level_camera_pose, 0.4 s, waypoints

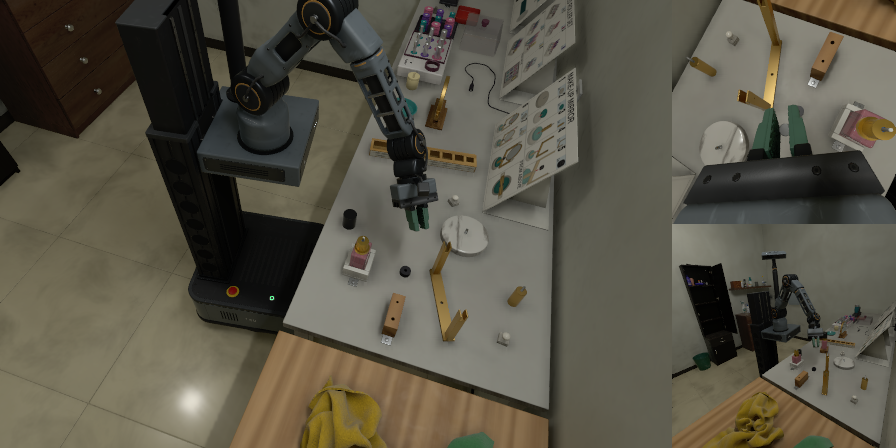R 240 830 637, 22 71 -67, -96 1 -30, 14. Base. Camera 1777, 4 80 60, 100 -5 0
R560708409522571433404501470014 B500500500

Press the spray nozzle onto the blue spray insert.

R535706409506571430400501492000
